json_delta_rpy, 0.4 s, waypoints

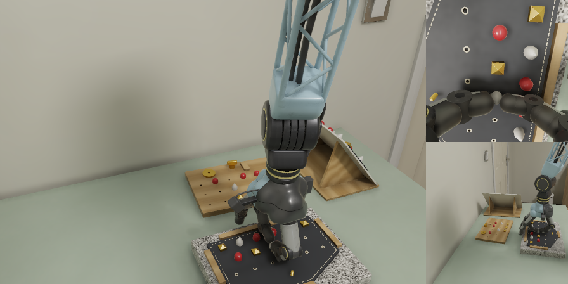R 622 -159 46, 4 -1 -100, 97 -23 4, 6, tips 0 -16 158, 30 94 176, 0 13 161, -30 95 176. Camera 204 274 640, 71 -49 -52, -57 -82 0

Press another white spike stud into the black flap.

{"arm": {"position": {"x": -0.2, "y": 0.2, "z": -8.3}, "grip": 0.00, "thumb": {"thumb_x": 0.0, "thumb_y": 9.2, "thumb_z": -5.8}, "index": {"index_x": 0.0, "index_y": 0.1, "index_z": -0.1}, "middle": {"middle_x": 0.0, "middle_y": -15.1, "middle_z": -8.4}, "ring": {"ring_x": 0.0, "ring_y": -0.4, "ring_z": 0.2}}}
